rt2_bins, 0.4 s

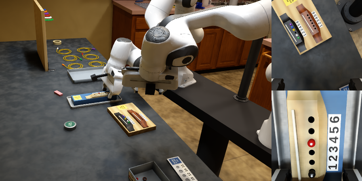R 622 -258 38, 27 -5 -96, -16 -99 1, 64. L 657 115 229, -26 -37 -89, -83 56 1, 80. Camera 1243 836 693, -53 -72 -45, -83 56 8

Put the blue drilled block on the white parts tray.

0 112 125 186 128 127 128 0 128 128 128 128 128 128 0
